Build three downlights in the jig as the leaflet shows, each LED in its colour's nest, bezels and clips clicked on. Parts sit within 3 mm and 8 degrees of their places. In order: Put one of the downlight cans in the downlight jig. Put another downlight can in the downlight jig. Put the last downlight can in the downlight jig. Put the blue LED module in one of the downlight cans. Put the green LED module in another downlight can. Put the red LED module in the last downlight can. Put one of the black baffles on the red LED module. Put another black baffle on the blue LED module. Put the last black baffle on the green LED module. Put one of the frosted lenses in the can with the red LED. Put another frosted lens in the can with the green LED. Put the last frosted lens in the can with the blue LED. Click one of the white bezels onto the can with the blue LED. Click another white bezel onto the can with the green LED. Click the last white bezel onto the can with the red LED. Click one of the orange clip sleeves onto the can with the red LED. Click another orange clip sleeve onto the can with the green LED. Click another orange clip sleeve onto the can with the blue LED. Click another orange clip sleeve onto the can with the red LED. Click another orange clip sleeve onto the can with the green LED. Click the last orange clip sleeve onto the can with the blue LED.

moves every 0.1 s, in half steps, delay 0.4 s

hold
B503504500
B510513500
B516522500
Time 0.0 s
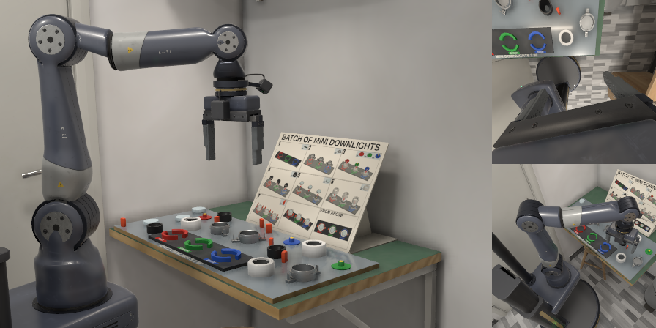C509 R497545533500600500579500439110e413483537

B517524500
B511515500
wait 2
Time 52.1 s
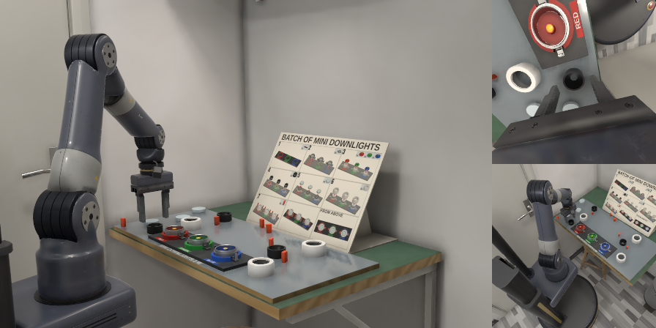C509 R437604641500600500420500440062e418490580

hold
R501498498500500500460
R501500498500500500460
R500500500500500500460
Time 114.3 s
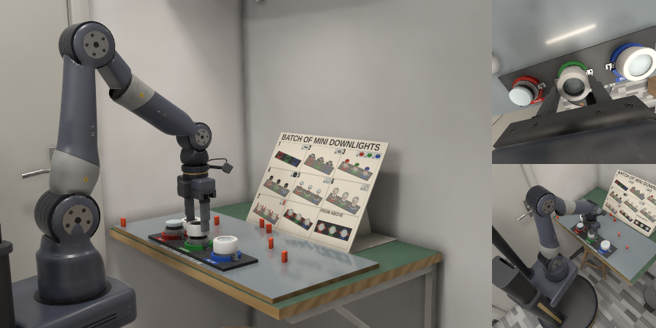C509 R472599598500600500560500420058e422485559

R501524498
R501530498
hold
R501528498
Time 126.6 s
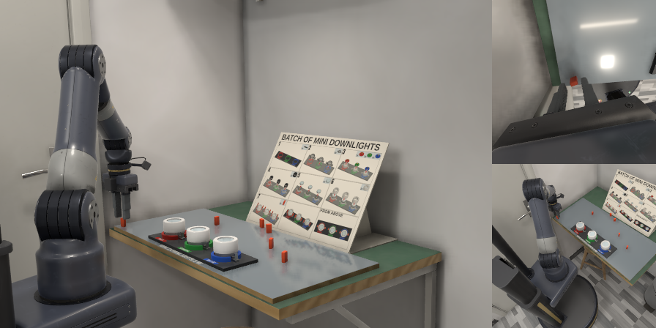C509 R411606659500600500576500435030e408495593

R501500498502500501470
hold
R501498498500500500500
hold
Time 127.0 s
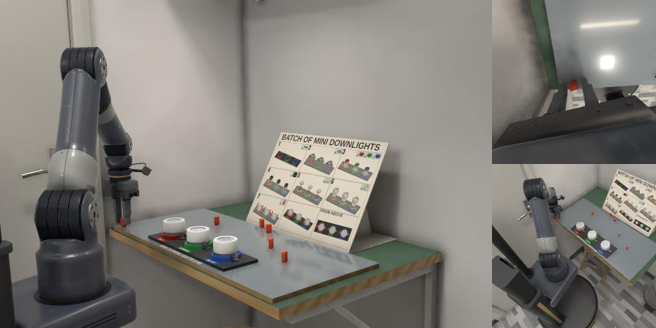C509 R411609659500600500577500436030e408496594

hold
hold
hold
hold
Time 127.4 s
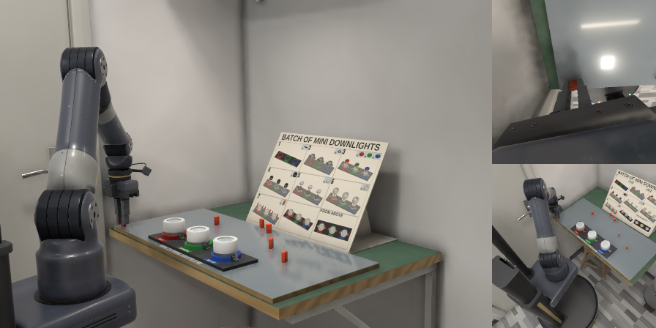C509 R411609659500600500577500436014e409496594

hold
hold
R502498496
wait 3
R503474495500492500500
R511450488500482500500
R534436466500466500500
R559438446500452500500
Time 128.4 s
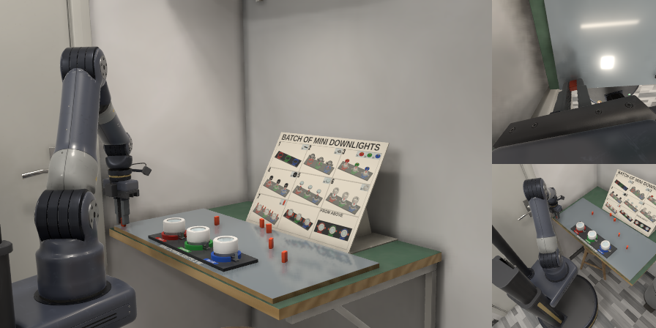C509 R411609659500600500577500436014e409496594

R575452430500442500500
R585468421500432500500
R589484417498428499500
R588494419498428499500
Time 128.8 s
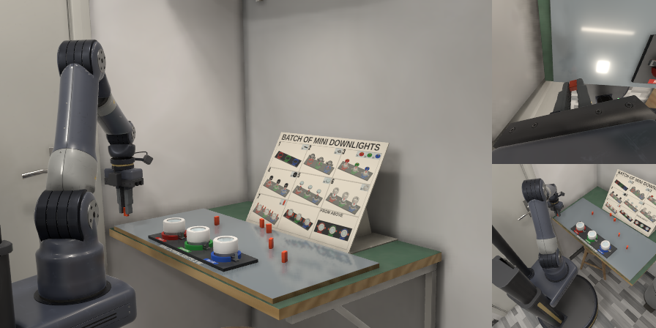C509 R418597652500600500590500456014e411491583

R588498419498430499500
R588498419500432500500
R588500419500436500500
R581502424499444497500
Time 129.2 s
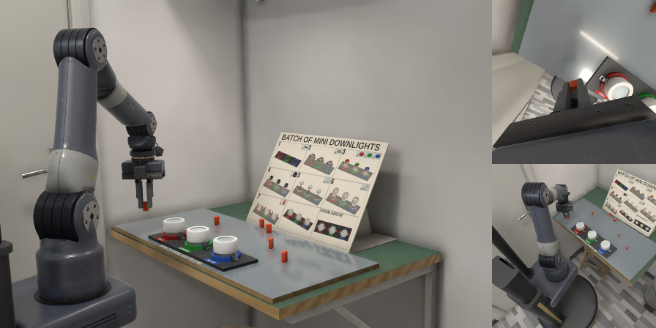C509 R437593635499600500600501506014e414486569

R561508443499460497500
R541514463499474497500
R521512482
R507504495500496500500
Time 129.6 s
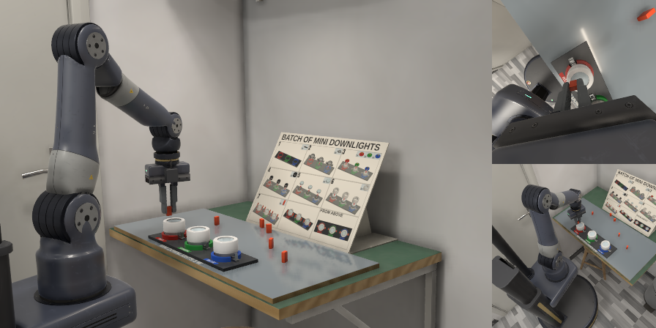C509 R455592619499600501586500550014e416485562

R501500498
hold
hold
hold
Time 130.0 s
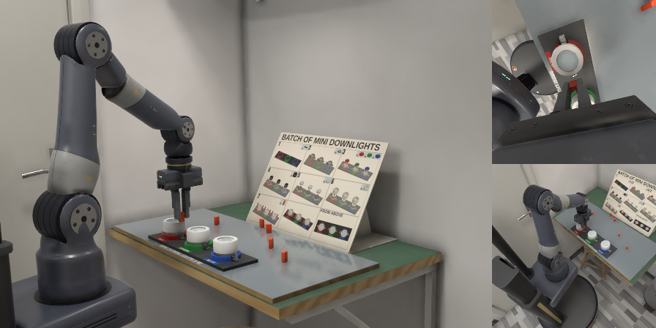C509 R460595614500600500580500561014e418485561

R500500500
hold
R500500500
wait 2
R500510500
R500522500
R501526498
R501526498
R501522498
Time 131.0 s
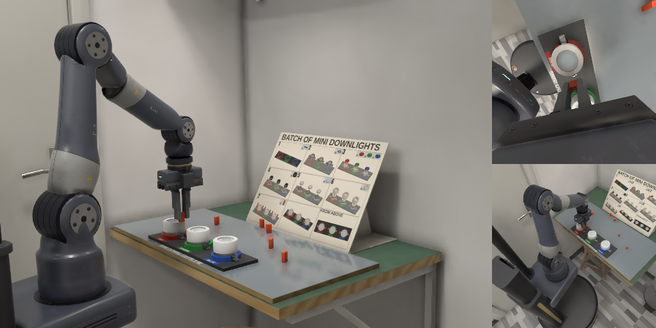C509 R460595614500600500580500561014e418485562

R500518500
R498518499
R498520499
R501520498
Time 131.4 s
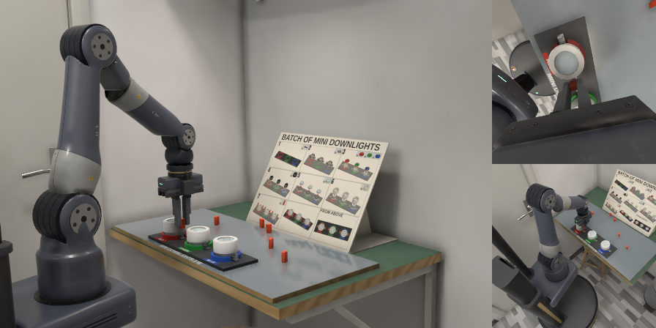C509 R460601614500600500580500561014e421486565

R501518498
R501516498
R500520500
hold
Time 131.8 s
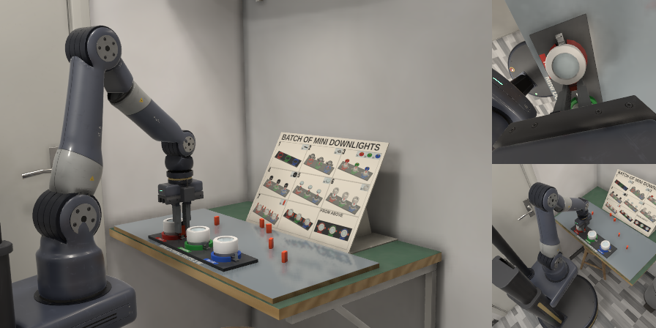C509 R460605614500600500580500561014e423487567

hold
R501510498
R501502498498500499512
R501500498
